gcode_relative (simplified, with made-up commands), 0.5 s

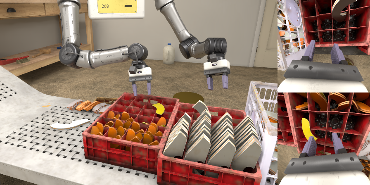R 477 35 467, 35 2 -94, -30 -94 -13, 49. L 577 332 504, 49 -11 -87, -68 -67 -30, 48. Base. Camera 1337 -189 825, -90 22 -37, 24 97 0

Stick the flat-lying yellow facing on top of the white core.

T1 G91 G1 X12.8 Y62.2 Z10.7 A-7.7 B-2.9 C16.7 S48.9
